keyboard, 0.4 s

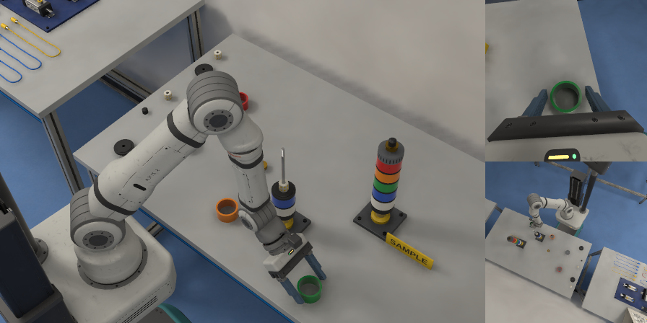R 78 1405 821, 52 71 -47, -67 -1 -74, 75. Base. Camera 2194, -4 75 66, 100 6 0

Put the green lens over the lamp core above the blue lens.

> f4
